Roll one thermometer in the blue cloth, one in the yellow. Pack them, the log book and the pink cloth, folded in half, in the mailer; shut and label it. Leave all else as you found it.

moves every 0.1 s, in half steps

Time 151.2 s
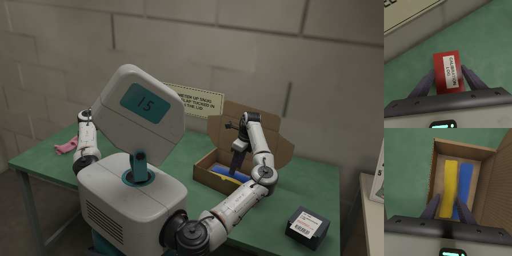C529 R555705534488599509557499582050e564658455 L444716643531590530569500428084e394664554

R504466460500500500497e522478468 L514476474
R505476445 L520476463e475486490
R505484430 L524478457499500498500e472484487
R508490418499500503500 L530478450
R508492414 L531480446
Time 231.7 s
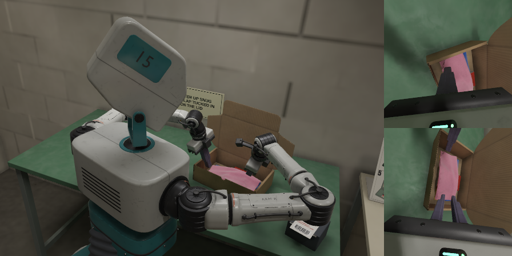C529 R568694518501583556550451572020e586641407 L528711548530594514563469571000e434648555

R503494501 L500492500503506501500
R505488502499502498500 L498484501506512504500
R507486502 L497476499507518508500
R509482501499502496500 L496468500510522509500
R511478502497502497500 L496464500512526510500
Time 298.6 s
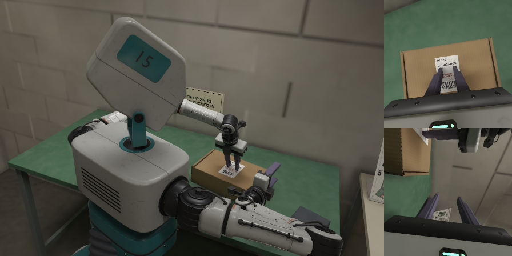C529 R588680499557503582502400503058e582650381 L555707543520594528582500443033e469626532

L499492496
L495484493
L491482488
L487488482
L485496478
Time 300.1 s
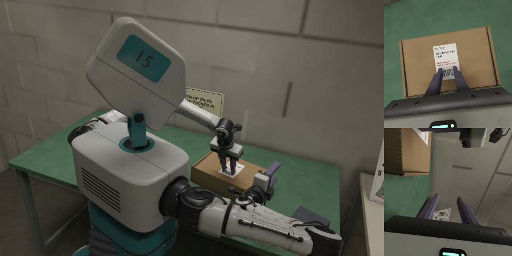C529 R588680499557503582502400502058e582650381 L549708535520594528582500443033e466623533

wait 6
L500506500
L500502500
L500492500
R500500500500500500505 L497480499500500500506e496482495
R500498500 L491466499
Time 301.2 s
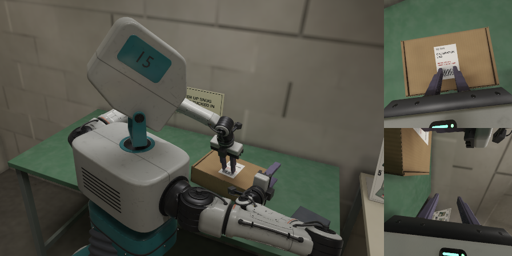C529 R589680499557503582502400503058e582651381 L549705535519594528582500443034e466621533

R500496500502500499513 L485458501500500500516
R500494500 L476452505
R500494500500500500526 L466448506502500499516
R500492500 L456444508
R500490500499500498512 L450442510502500499517
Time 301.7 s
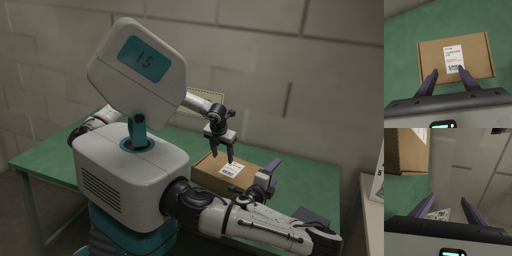C529 R589678499557503582502400502084e582650381 L541692536520594529582500443065e457612536

R500488500 L447442512
R500488500500500500511 L444442510502500499515
R500488500 L445446512
R500490500500500500509 L445450514502500499513
R500492500 L444456515
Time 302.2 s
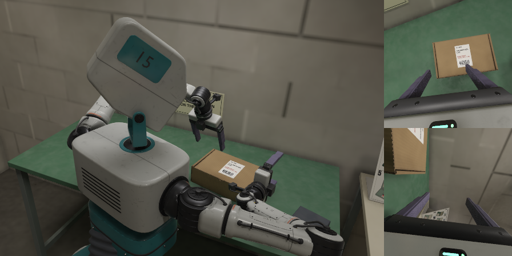C529 R589675499557503582501400502116e582649380 L525676539522592531582499443110e440603540

R500490500500500500506 L442462517503498501509
R500490500 L445470519502498499500
R500492500500500500504 L447476518502500499507
R500494500 L454480515e450490504
R500496500 L464484512502500499500
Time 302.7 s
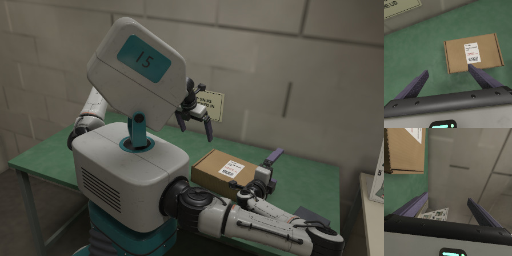C529 R589673499557503582501400502126e582649379 L511668544523592533582499443126e424600542

R500496500 L476488509
L483494506
hold
L498500501
hold
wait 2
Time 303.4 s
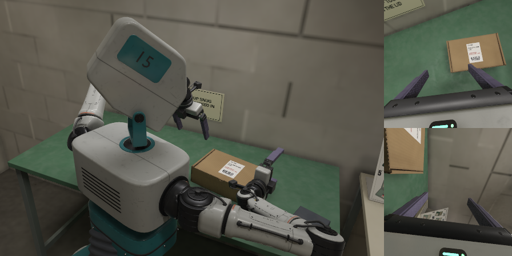C529 R589672499557503582501400502126e582648379 L508667545523591533582500443126e420599543

hold
R499500498
hold
hold
hold
hold
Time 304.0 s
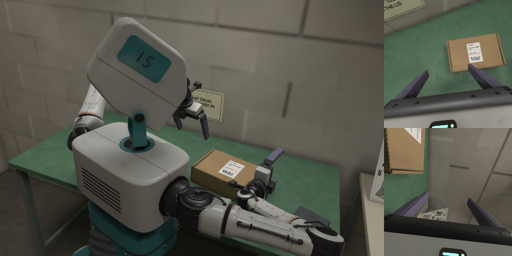C529 R589672499557503582501400502126e581648379 L508667545523591533582500443126e420599543

hold
hold
hold
hold
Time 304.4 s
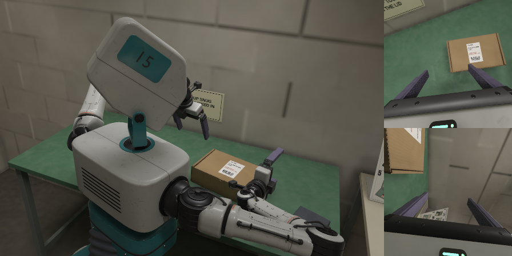C529 R589672499557503582501400502126e581648379 L508667545523591533582500443126e420599543

hold
hold
hold
hold
hold
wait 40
done
